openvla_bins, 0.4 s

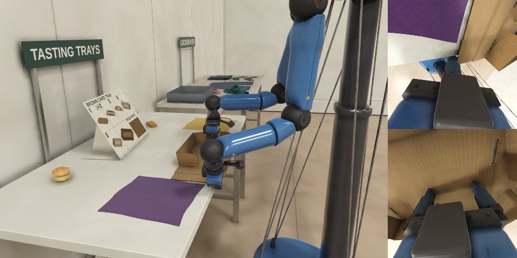R 93 95 1496, 2 96 28, 25 -28 93, 94. L 90 210 1161, 16 63 76, 19 -78 60, 0. Base. Camera 531, -2 -96 -28

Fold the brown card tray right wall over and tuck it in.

128 128 128 128 128 128 255 126 97 127 129 128 128 0 128 128 128
